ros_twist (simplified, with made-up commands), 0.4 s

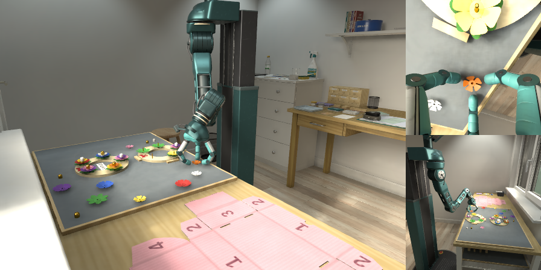R 259 357 16, 0 0 -100, -100 -6 0, 46, tips 0 -34 139, 27 15 137, -26 15 137. Base. Camera 660 1282 416, -40 -87 -28, -91 42 0

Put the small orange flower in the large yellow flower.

twist: {linear: {x: 0.000, y: 0.000, z: -0.002}, angular: {x: 0.00, y: 0.00, z: 0.00}}
gripper: {position: 0.034}
thumb: {thumb_x: 0.000, thumb_y: 0.009, thumb_z: -0.002}
index: {index_x: -0.014, index_y: -0.008, index_z: -0.001}
middle: {middle_x: 0.013, middle_y: -0.006, middle_z: -0.001}
cmd_vel: {linear: {x: 0.000, y: 0.000}, angular: {z: 0.000}}
